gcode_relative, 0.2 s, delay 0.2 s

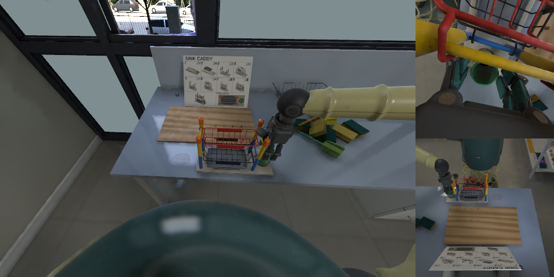R 506 -180 102, 0 0 -100, 99 12 0, 65. Camera 127 12 577, 64 11 -76, 16 -99 0

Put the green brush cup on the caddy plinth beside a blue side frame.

G91 G1 X0.1 Y-0.5 Z7.6 A0.0 B0.0 C0.0 S65.6
